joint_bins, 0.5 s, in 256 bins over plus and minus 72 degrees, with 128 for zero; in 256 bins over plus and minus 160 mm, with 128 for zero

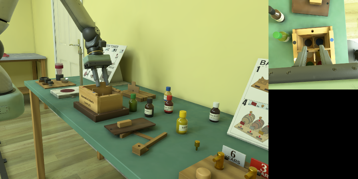R joints 5 20 -5 127 -41 35 113, 427 -160 131, 1 -41 -91, -100 -1 0, 31. Torso joints 521. Camera -11 -947 332, 60 77 -24, 79 -61 3

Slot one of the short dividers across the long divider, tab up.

124 139 123 129 121 119 138 49 128
